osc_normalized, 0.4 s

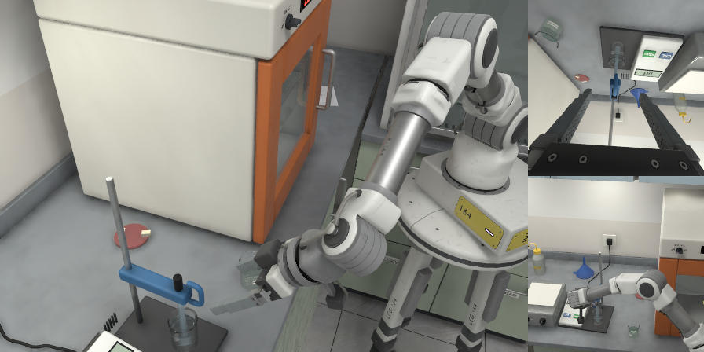R 658 106 1135, 46 -53 -71, 75 66 0, 80. Camera 833 551 1734, -35 -70 -62, -91 42 3

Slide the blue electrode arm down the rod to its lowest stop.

done
